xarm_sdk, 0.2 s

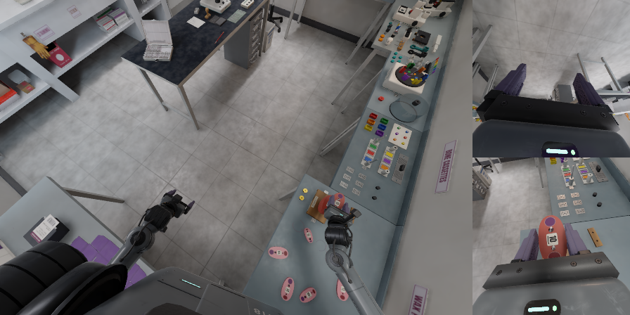R 446 -411 186, 80 -26 -55, -26 -96 7, 53. L 230 291 183, 44 5 -90, 19 97 15, 94. Base. Camera 213 18 984, 34 11 -93, 32 -95 0
right.set_servo_cartesian([445.8, -411.2, 186.2, 172.4, -56.4, -8.8])
right.set_gripper_position(476)
left.set_servo_cartesian([230.2, 291.2, 183.3, 170.8, 24.7, 165.3])
left.set_gripper_position(850)
base.move(0.0, 0.0, 0.0)

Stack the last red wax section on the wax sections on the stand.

right.set_servo_cartesian([445.5, -410.3, 181.4, 172.7, -56.3, -9.0])
right.set_gripper_position(386)
base.move(0.1, 0.1, 0.0)
